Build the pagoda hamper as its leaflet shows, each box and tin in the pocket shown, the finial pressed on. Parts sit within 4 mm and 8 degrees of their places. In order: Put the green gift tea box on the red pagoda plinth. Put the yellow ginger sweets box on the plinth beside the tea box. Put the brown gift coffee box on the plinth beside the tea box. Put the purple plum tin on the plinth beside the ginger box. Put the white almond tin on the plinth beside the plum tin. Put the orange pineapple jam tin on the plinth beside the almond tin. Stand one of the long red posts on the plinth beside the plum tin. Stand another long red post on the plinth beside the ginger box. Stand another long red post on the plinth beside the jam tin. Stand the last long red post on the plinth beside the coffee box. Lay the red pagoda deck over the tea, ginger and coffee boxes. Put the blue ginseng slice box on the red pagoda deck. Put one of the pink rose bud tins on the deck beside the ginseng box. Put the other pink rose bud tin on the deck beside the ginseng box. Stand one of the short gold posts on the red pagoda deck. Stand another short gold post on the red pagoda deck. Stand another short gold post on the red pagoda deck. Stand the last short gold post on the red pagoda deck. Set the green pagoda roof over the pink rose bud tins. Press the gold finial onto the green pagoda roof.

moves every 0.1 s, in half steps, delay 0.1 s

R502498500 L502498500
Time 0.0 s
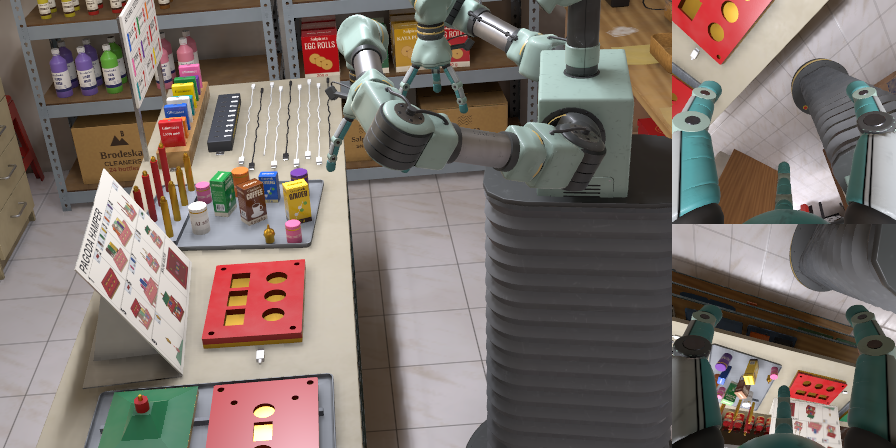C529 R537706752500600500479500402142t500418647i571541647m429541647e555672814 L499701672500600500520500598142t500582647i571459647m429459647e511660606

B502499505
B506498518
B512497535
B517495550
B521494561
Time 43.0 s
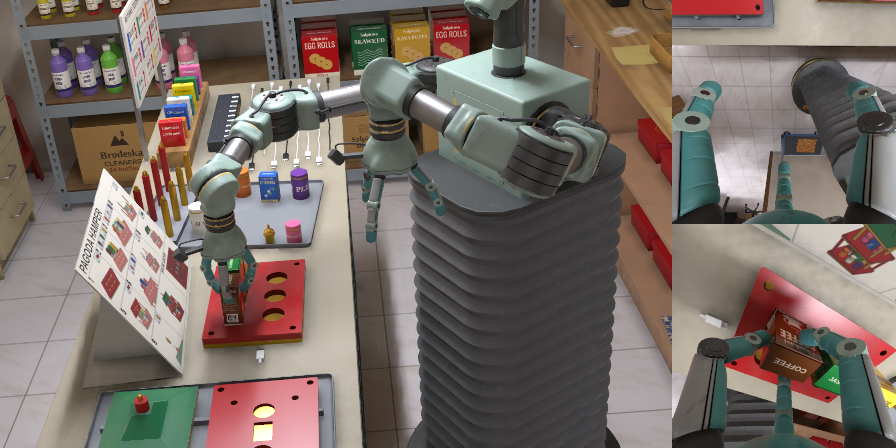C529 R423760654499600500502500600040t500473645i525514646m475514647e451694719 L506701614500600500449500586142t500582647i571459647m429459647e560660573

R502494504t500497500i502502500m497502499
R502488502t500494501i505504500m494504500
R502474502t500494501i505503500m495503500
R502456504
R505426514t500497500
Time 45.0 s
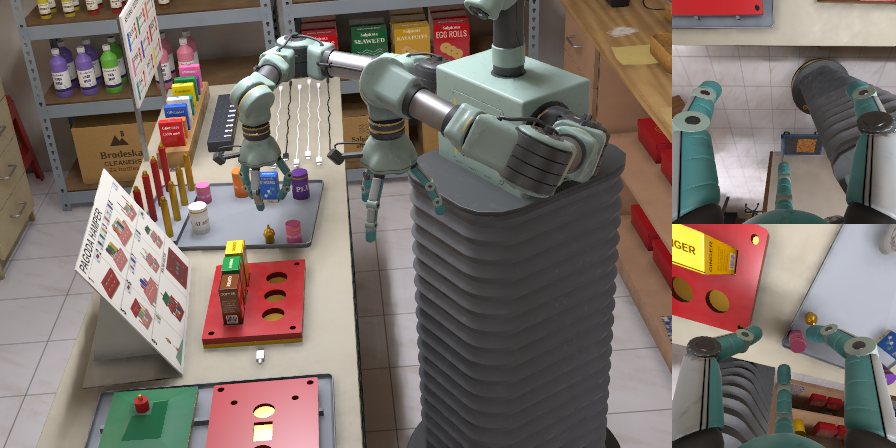C529 R439745727500600499521501598057t500464646i532518646m468518647e463688794 L506701614500600500449500586142t500582647i571459647m429459647e560660573

R535516645502512500500
R535514645500512500500
R535514645500512500500
R535514643502510500500
R533514643502510500500
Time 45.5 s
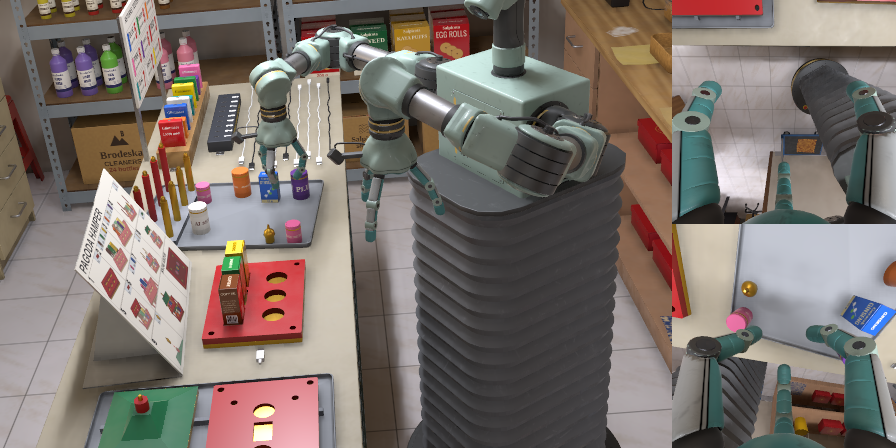C529 R446749760499600499530501595057t500464646i532518646m468518647e486693819 L506701614500600500449500586142t500582647i571459647m429459647e560660573

R532514639502508500500
R528514623502508500500e594518540
R525516599e571514527
R517524561
R509532532
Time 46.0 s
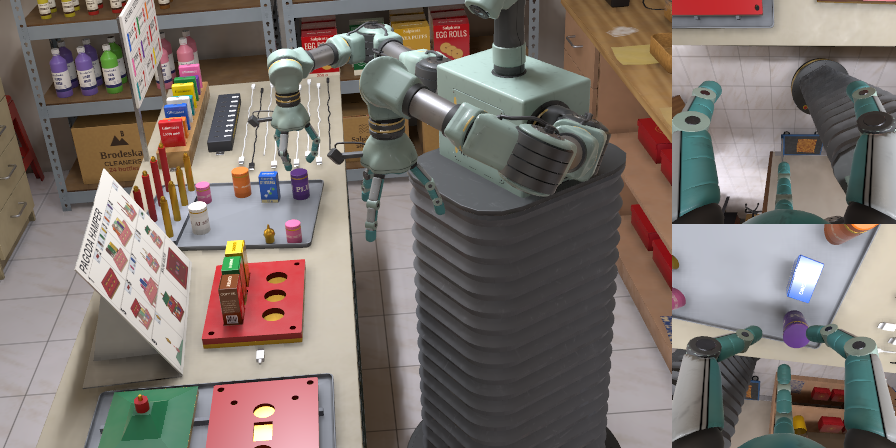C529 R453753790499600500536501593057t500464646i532518646m468518647e510697831 L506700614500600500449500586142t500582647i571459647m429459647e560660573

R504524510500500500500
hold
hold
hold
hold
hold
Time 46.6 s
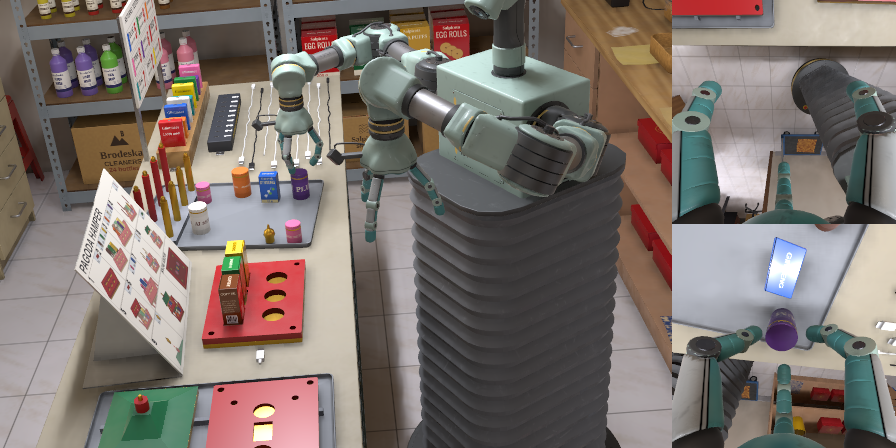C529 R454758794500600500536500593057t500464646i532518646m468518647e514698832 L506701614500600500449500586142t500582647i571459647m429459647e560660573

R502496498
R500496496
hold
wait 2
R504512498500502500500
R504530496t500504499i495497499m505497499
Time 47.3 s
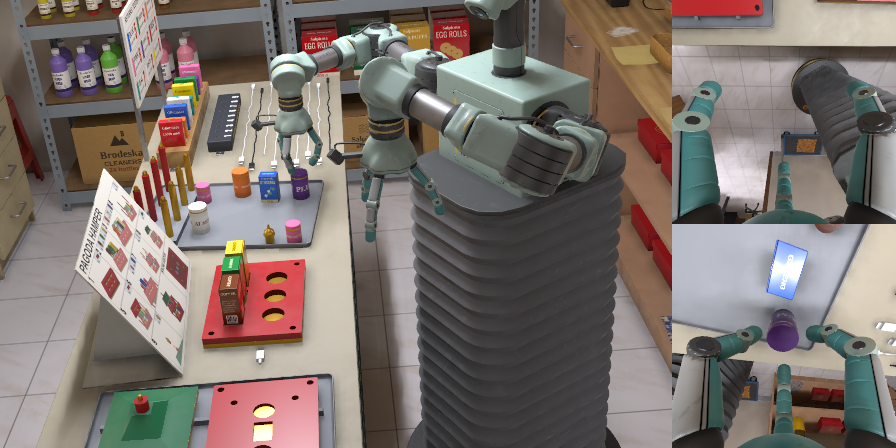C529 R454758793500600500536500593057t500464646i532518646m468518647e513698832 L506701614500600500449500586142t500582647i571459647m429459647e560660573

R504542496t500501500i498499500m501499500
R504542496t500504499i494497499m506496499
R504534498t500499501i501501501m499501501
R504524500
R502512500
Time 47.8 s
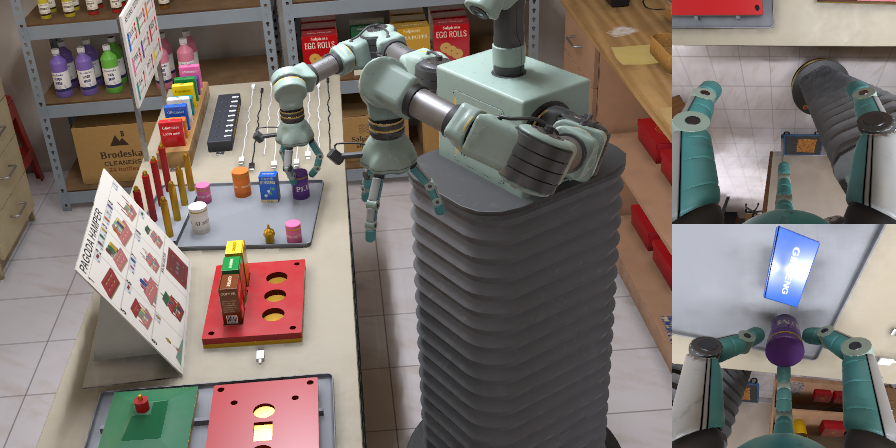C529 R454766793500600500537500593049t500466646i528516646m472516646e512698832 L506701614500600500449500586142t500582647i571459647m429459647e560660573

hold
hold
hold
Rt500505500i496497500m504497500
Rt500506500i495497500m505497500
Rt500506500m505497500
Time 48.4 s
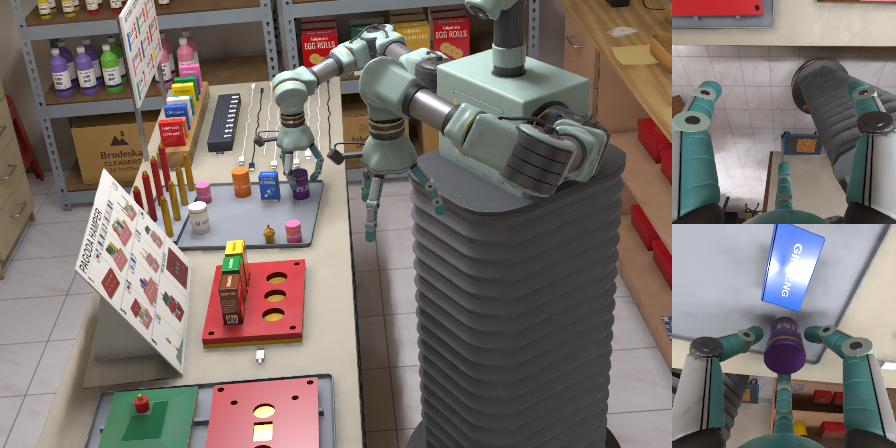C529 R454768793500600500537500593052t500466647i529517647m471517647e512699832 L506701614500600500449500586142t500582647i571459647m429459647e560660573

Rt500506500i495497500m505497500
Rt500506500i495497500m505497500
Rt500501499i499499499m502499499
Rt500505498i494496497m507496497
Rt500509496i488493495m512493494
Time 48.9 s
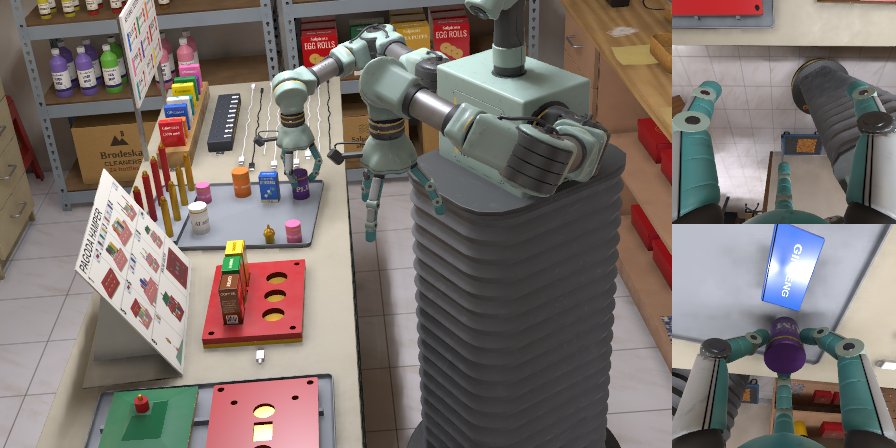C529 R454768793500600500537500593041t500472647i525514647m475514647e512699832 L506701614500600500449500586142t500582647i571459647m429459647e560660573

R502494500t500512496i485492494m515491494
R502478500e500504500
R504458498m514492494e500500500
R502430490e494494498
R501414476e482486495
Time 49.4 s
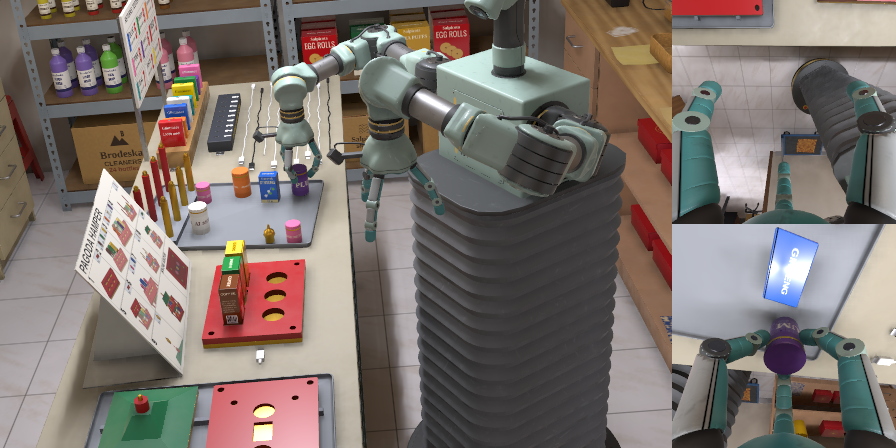C529 R454764793500600500537500593038t500474646i524514646m476514647e513699832 L506701614500600500449500586142t500582647i571459647m429459647e560660573

R498416448e461488488
R496434416
R491462382
R488484360
R487498350
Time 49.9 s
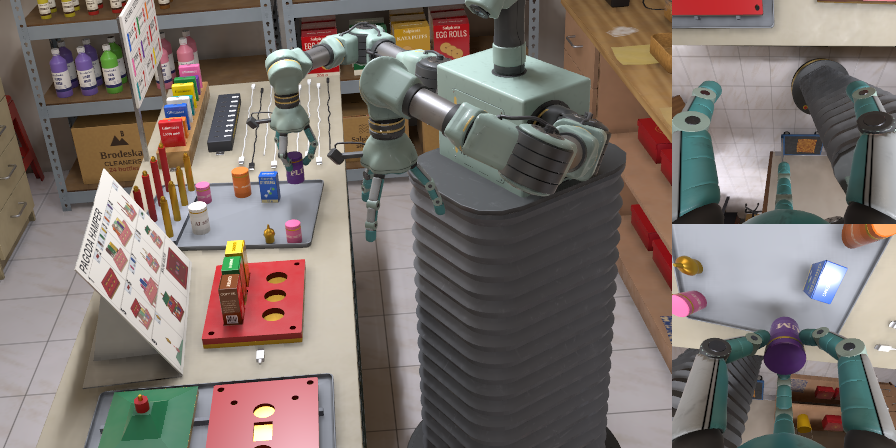C529 R452750776500600500537500593038t500474646i524514646m476514647e503696828 L506701614500600500449500586142t500582647i571459647m429459647e560660573

R489502348
R489502348
R491502346
R489500346
R489500346e396486373
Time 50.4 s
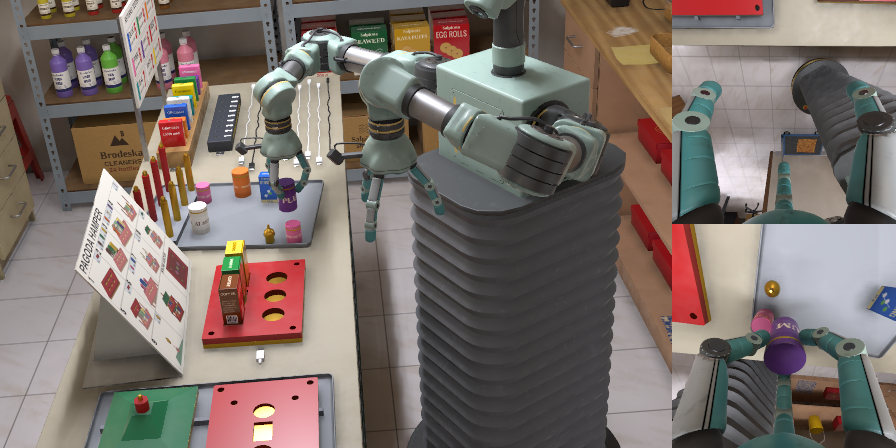C529 R449751742500600500537500593038t500474646i524514646m476514647e476691810 L506701614500600500449500586142t500582647i571459647m429459647e560660573

R489502346e406490362
R489502348e419492360
R489502350
R489502356
R490500374
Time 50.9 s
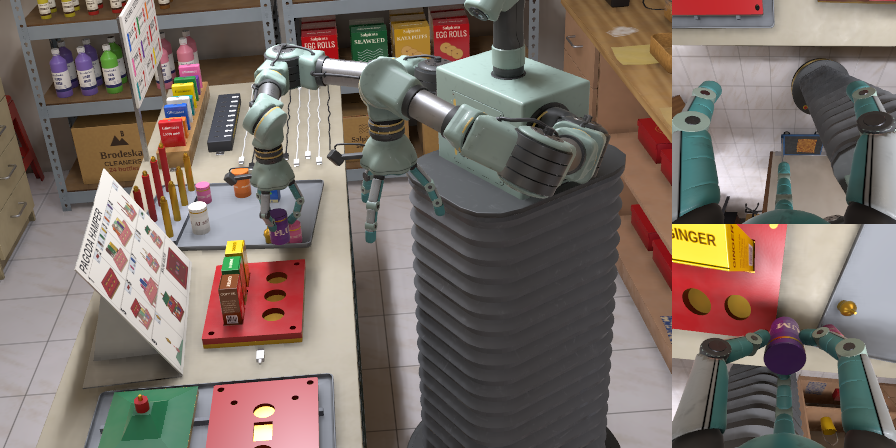C529 R445753707500600501537499593038t500474646i524514646m476514647e455689780 L506701614500600500449500586142t500582647i571459647m429459647e560661573

R493508398
R497526438
R501540468
R502540492
R502528500
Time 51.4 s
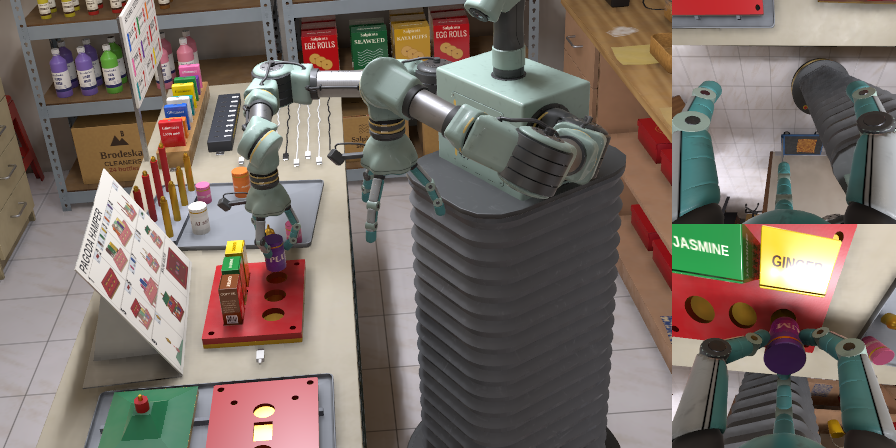C529 R444758689500600500537500593038t500474646i524514646m476514647e449691760 L506701614500600500449500586142t500582647i571459647m429459647e560661574

R502514502
hold
hold
hold
hold
hold
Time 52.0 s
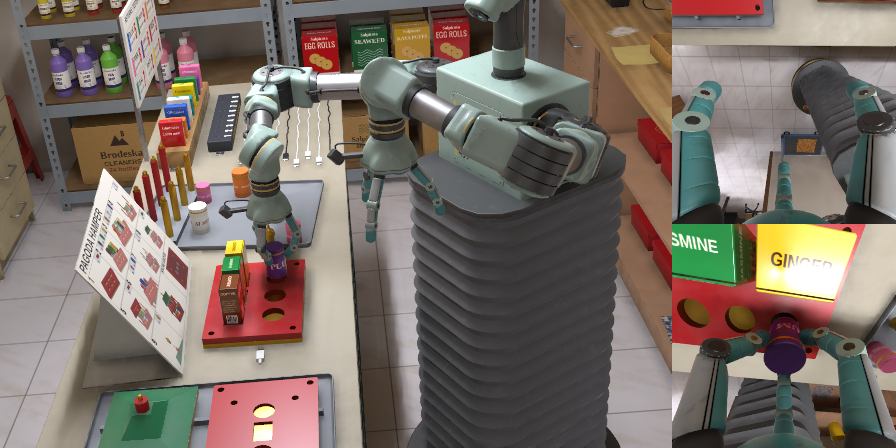C529 R444761689500600500537500593038t500474646i524514646m476514647e449694759 L506701614500600500449500586142t500582647i571459647m429459647e560661574

hold
R502496502
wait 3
R500500500
R498504498
R498506498
R500508500
R502512502
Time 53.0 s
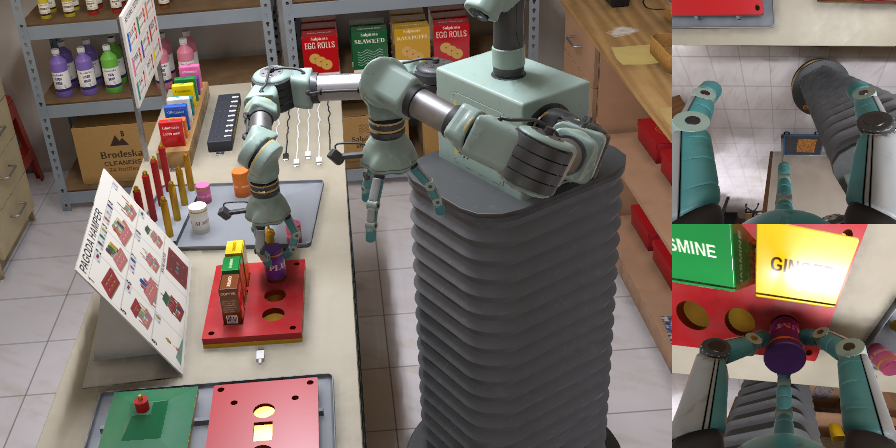C529 R443762689500600500537500593038t500474646i524514646m476514647e449695759 L506701614500600500449500586142t500582647i571459647m429459647e560661574

R504518502
R504520502
R502520500
R502512500
hold
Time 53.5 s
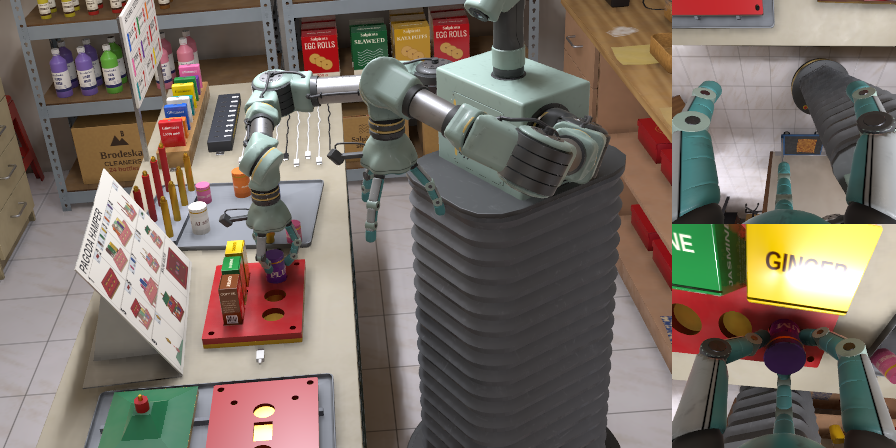C529 R443767689500600500537500593038t500474646i524514646m476514647e449697759 L506701614500600500449500586142t500582647i571459647m429459647e560661574

hold
Rt500508497i489494496m511494496
Rt500503499i496498499m504498499
R502496500t500499500i501500500m499500500
R502494500t500498500i502501500m498501500
R502494500t500497500i503502500m497502500
R502488502t500496500i503502500m497502500
R502472502t500494500i504502500m496502500
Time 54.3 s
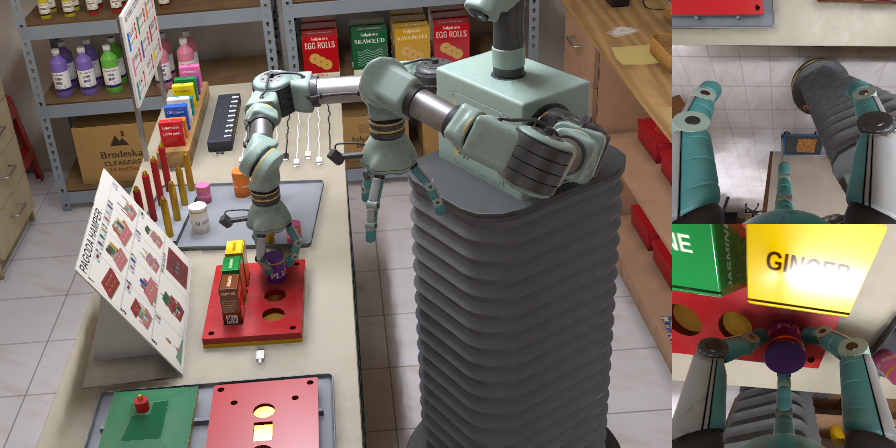C529 R443767689500600500537500593045t500470647i527516647m474515647e449697759 L506701614500600500449500586142t500582647i571459647m429459647e560661574

R500450504
R495420512
R483398527
R463404556500504500500
R440430583502506500500
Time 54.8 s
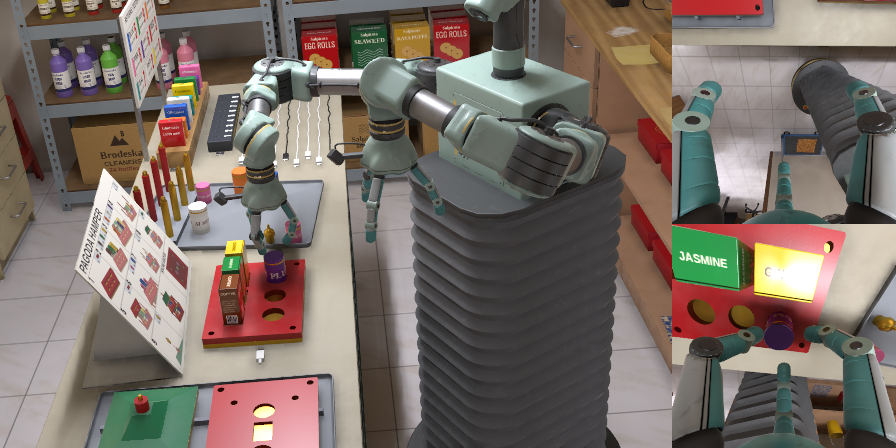C529 R441752692499600500537501593053t500465647i530517647m470517647e449690761 L506701614500600500449500586142t500582647i571459647m429459647e560661574

R423470610502508498500
R412496622500508500500
R408512630500510500500
R408514630500510500500
R408516630502512500500
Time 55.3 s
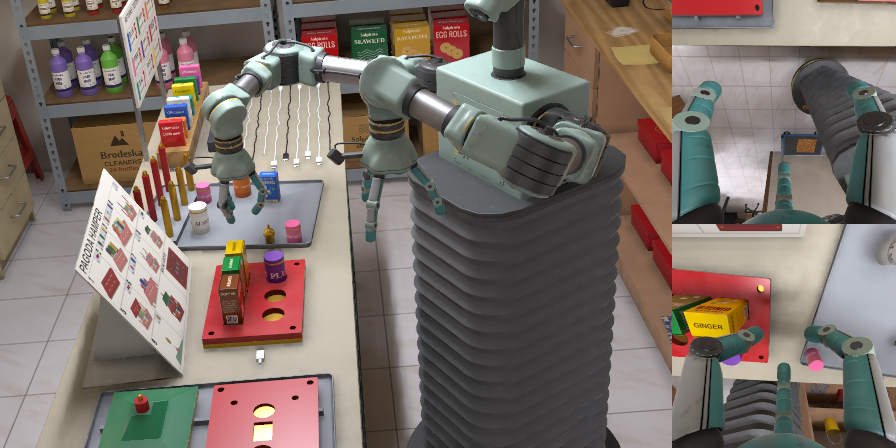C529 R422747718500600500543500590053t500465647i530517647m470517647e455686779 L506701614500600500449500586142t500582647i571459647m429459647e560661574

R410516630502512502500
R410514628502510502500
R412514626500510502500
R421514612
R434518595500506502500
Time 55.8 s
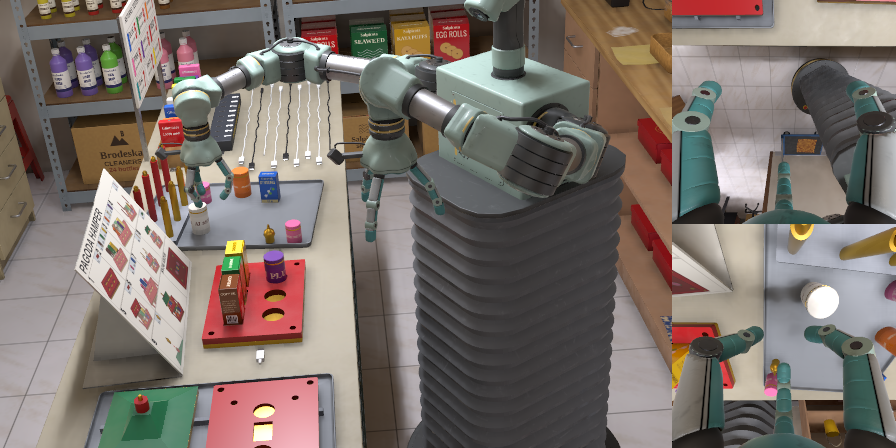C529 R401751747501600500551500586053t500465647i530517647m470517647e459688788 L506701614500600500449500586142t500582647i571459647m429459647e560661574

R459526562
R479532533502502502500
R494524510
hold
hold
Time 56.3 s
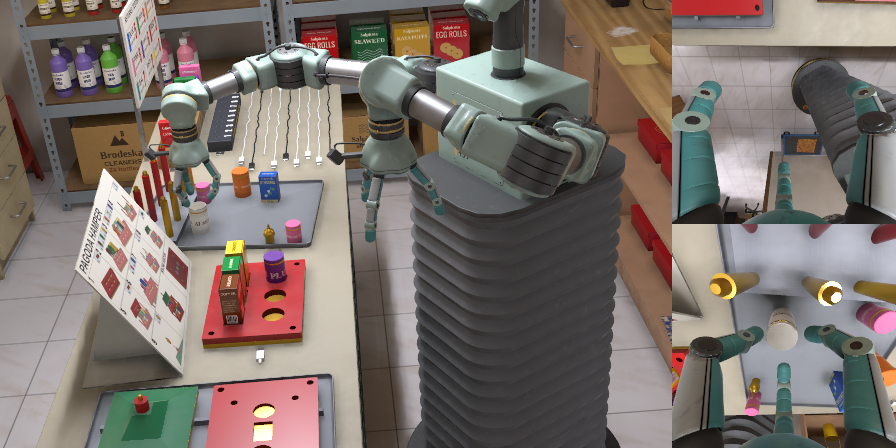C529 R393758758500600500552500585053t500465647i530517647m470517647e458691787 L506701614500600500449500586142t500582647i571459647m429459647e560661573

hold
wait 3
R504496496
hold
hold
hold
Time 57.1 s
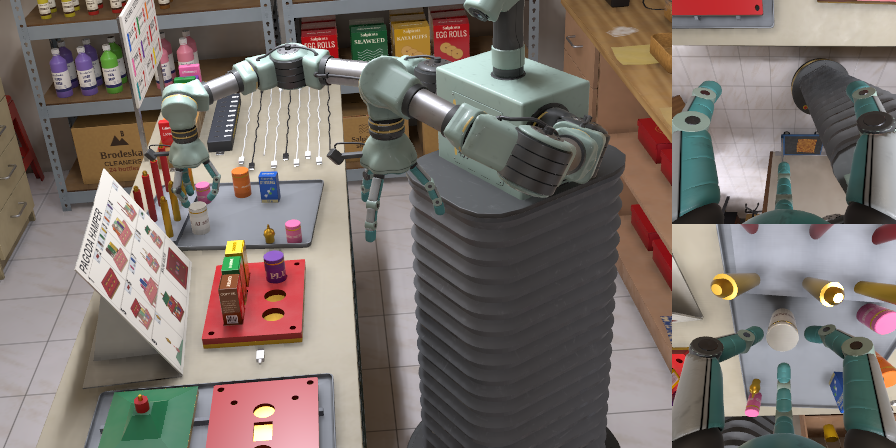C529 R393758758500600500552500585053t500465647i530517647m470517647e458691786 L506701614500600500449500586142t500582647i571459647m429459647e560661574

R504512498
R506528496
R506542496
R504540496
R504534498
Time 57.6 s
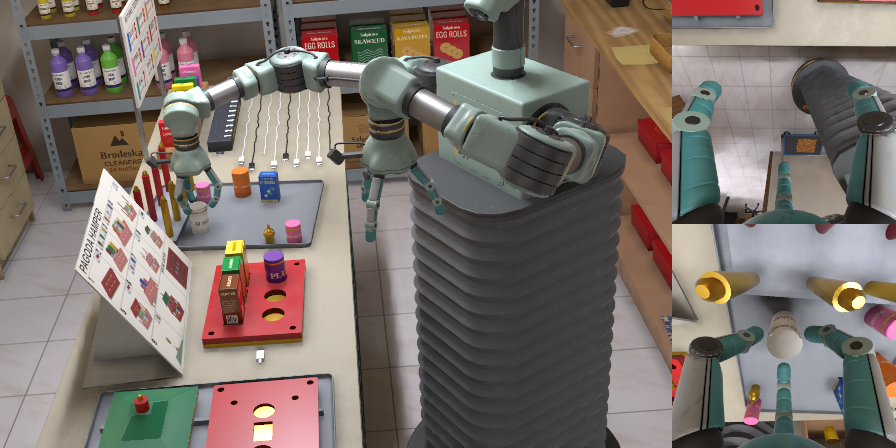C529 R394763757500600500552500585053t500465647i530517647m470517647e458693786 L506701614500600500449500586142t500582647i571459647m429459647e560661574

R504524500
R504512500
hold
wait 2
Rt500505500i495498500m505497500
hold
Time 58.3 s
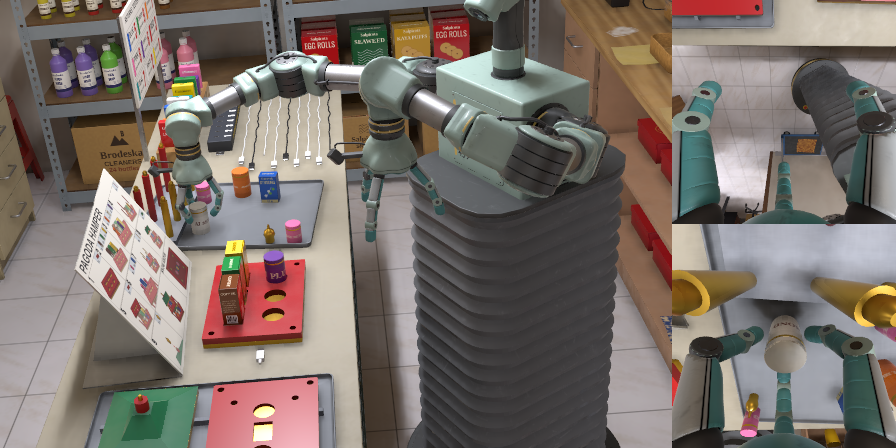C529 R394768757500600500552500585053t500465647i530517647m470517647e458696786 L506701614500600500449500586142t500582647i571459647m429459647e560661574

Rt500505500i495498500m505497500
Rt500505500i495497500m505497500
Rt500505500i498499500m505497500
Rt500502500i500500499m501500500
Rt500504498i493496497m506497497
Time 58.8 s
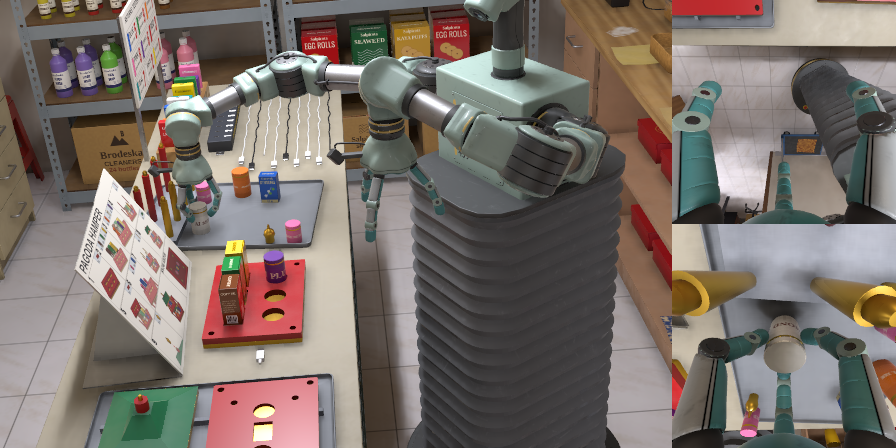C529 R394768757500600500552500585041t500472647i526515647m476514647e458696786 L506701614500600500449500586142t500582647i571459647m429459647e560661574

Rt500507497i488493495m510494495
R502486500m511493495
R502468500t500508497
R508452494t500509497i487493496m512494495
R519444481t500510497i486492495m514493495
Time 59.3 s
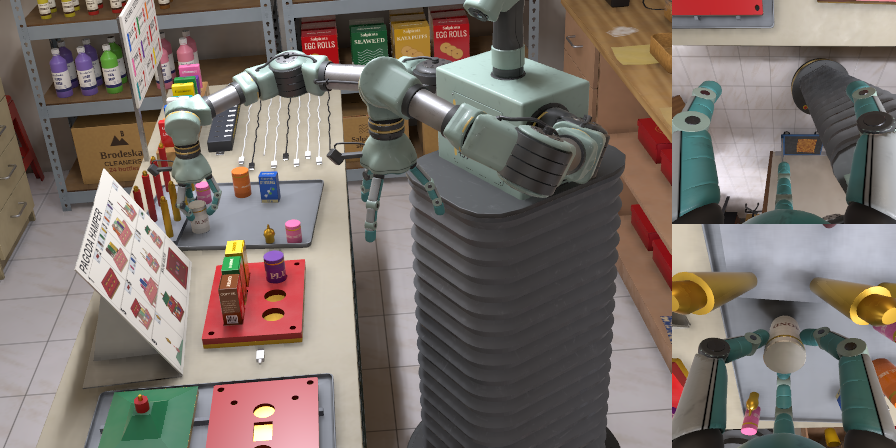C529 R394766757500600500552500585039t500473646i525514646m477513646e458695786 L506701614500600500449500586142t500582647i571459647m429459647e560661574

R538446458500498500500t500510496m514493494
R561454431500496500500i486492494
R582462410500494500500
R595464394500494500500i485492494
R599464387500494500500
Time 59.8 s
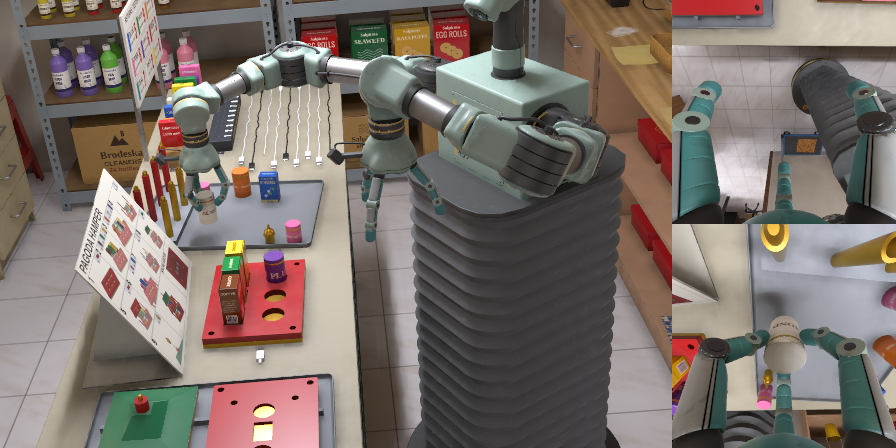C529 R403756746500600500551500586038t500473646i525514646m477513646e459691789 L506701614500600500449500586142t500582647i571459647m429459647e560661574

R601464383500492498500e487480473
R599464383500492498500
R597462381498490498500
R592464378498490498500
R588464376500490498500
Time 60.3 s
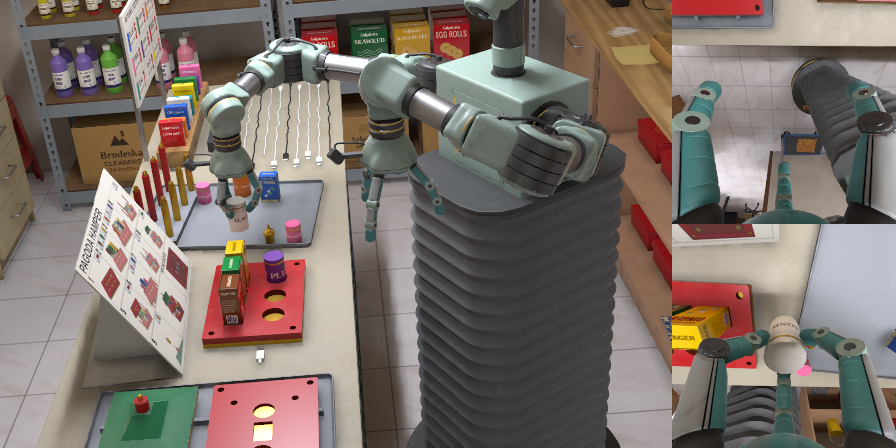C529 R424749720500600500545500589038t500473646i525514646m477513646e457686783 L506701614500600500449500586142t500582647i571459647m429459647e560660573

R578462370500492500500
R566464365500492500500
R550472362
R534488366500494498500
R523520387
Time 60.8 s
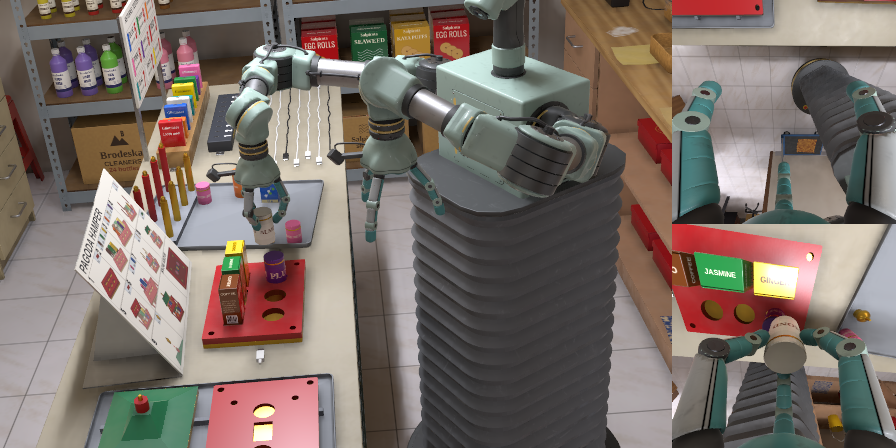C529 R440741691500600500539500592038t500473646i525514646m477513646e450683760 L506701614500600500449500586142t500582647i571459647m429459647e560660573

R516560415498496500500
R510584448
R505588476
R502568492
R502544500
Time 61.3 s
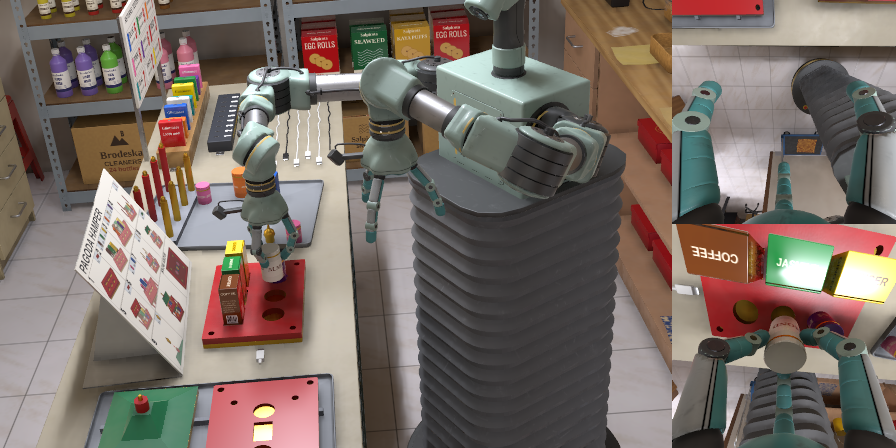C529 R444754672500600500537500593038t500473646i525514646m477513646e448690742 L506701614500600500449500586142t500582647i571459647m429459647e560660573

R502522502
hold
hold
hold
hold
hold
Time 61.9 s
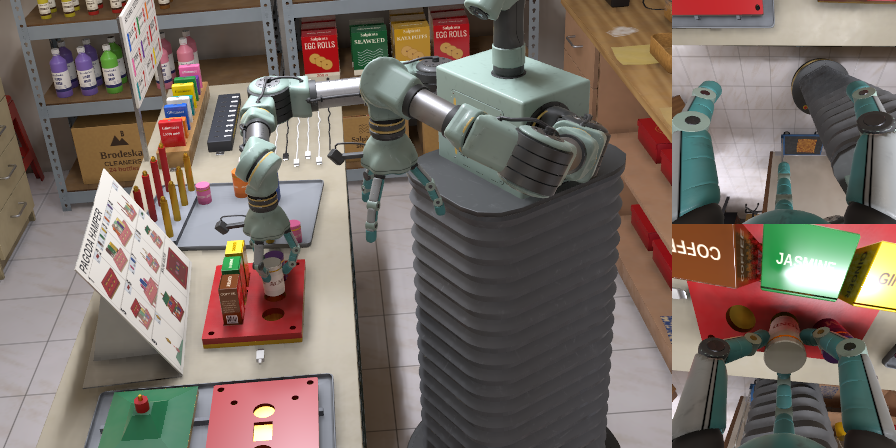C529 R444761672500600500537500593038t500473646i525514646m477513646e448694742 L506701614500600500449500586142t500582647i571459647m429459647e560660573

hold
R500498504
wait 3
R502500500
R502504500
R502506500
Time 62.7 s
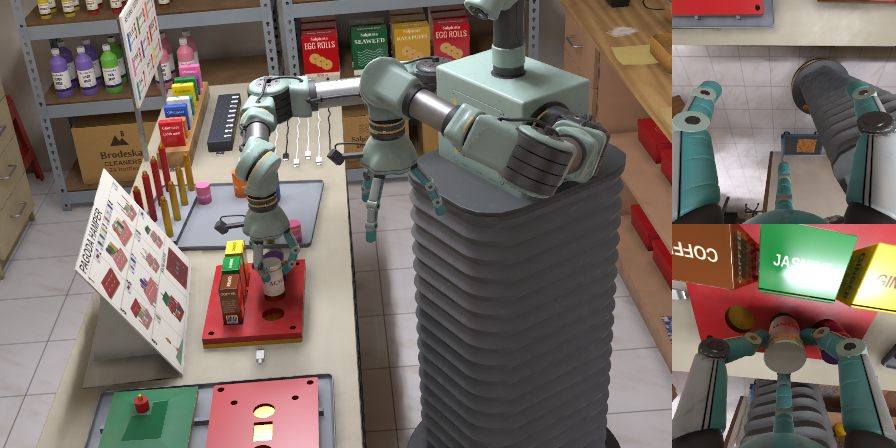C529 R443761672500600500537500593038t500473646i525514646m477513646e448694742 L506701614500600500449500586142t500582647i571459647m429459647e560660573

R500508500
R500512502
R502518502
R502520502
R502520502
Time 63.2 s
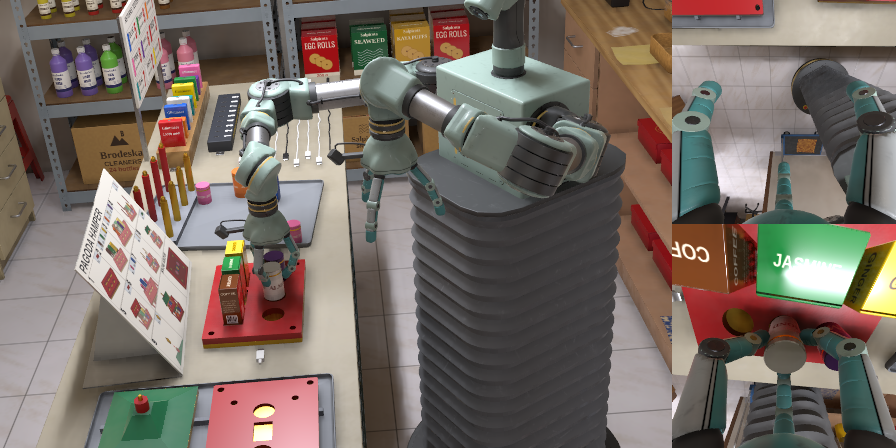C529 R443764672500600500537500593038t500473646i525514646m477513646e448696742 L506701614500600500449500586142t500582647i571459647m429459647e560660573

R502512500
hold
R502498500
R502498502
hold
Rt500508498i489494496m511495496
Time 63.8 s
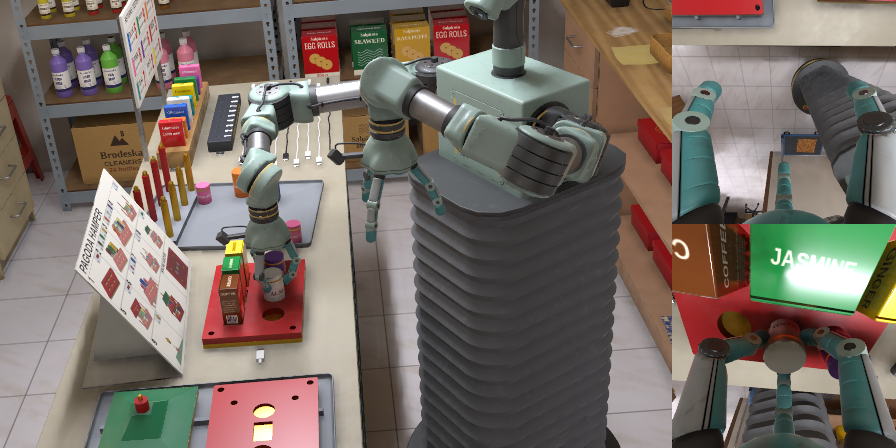C529 R443767672500600500537500593038t500473646i525514646m477513646e448698742 L506701614500600500449500586142t500582647i571459647m429459647e560660573

Rt500503499i496498499m504498499
R502496502t500499500i501500500m499500500
Rt500498500i502501500m498501500
R502494502t500497500i503502500m497502500
R502492502t500496500i503502500m497502500
R502488502t500495500i503502500m495503500
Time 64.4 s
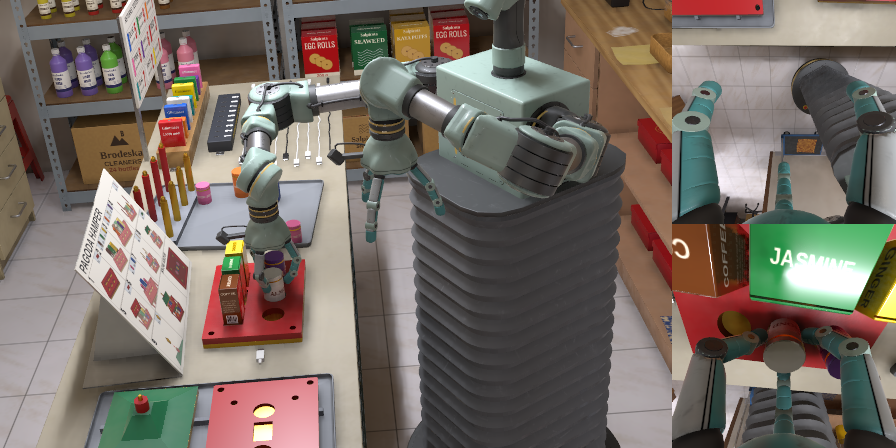C529 R443767672500600500537500593045t500470646i527516647m474514647e448698742 L506701614500600500449500586142t500582647i571459647m429459647e560660573

R502476500
R502458502
R499430514
R495414532
R489420565
